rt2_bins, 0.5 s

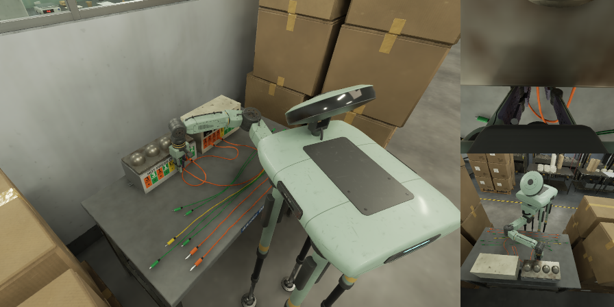R 585 392 61, 5 3 -100, 50 -87 0, 24. Base. Camera -331 499 952, 69 -28 -67, -36 -93 3

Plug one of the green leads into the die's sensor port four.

0 106 126 156 128 128 156 203 128 128 128
